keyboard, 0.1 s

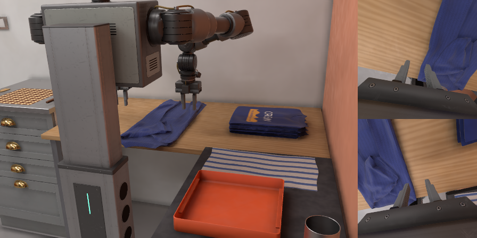R 29 485 1554, 1 100 4, 94 1 -34, 39. L -300 485 1661, 1 100 3, 96 0 -28, 39. Base. Camera 628, -1 33 94, 100 4 0

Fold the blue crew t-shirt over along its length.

B -12 0 0.0
